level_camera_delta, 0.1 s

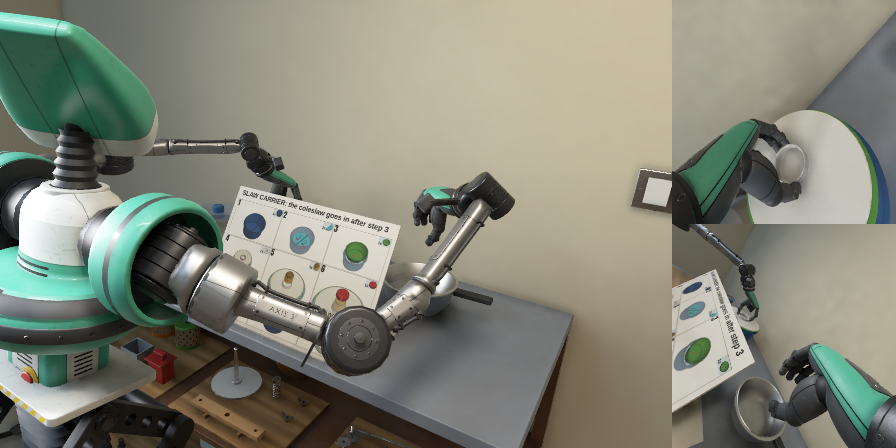R 199 369 975, -12 90 42, -27 -44 86, 39, tips 15 20 125, 21 74 125, 4 74 125, -13 75 121, -27 77 109. L -124 484 1371, -1 100 -1, -73 -1 -68, 53, tips 15 -12 124, 24 -81 126, 6 -80 125, -10 -43 56, -22 -42 51. Base. Camera 617, 2 35 94, 100 -5 0

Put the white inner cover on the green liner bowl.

R500500500500500500501t500500500i500500500m500500500r500500500l500500499 L500500500500500501501t500501500i500499500m500499500r500500500l501500500 B500500500
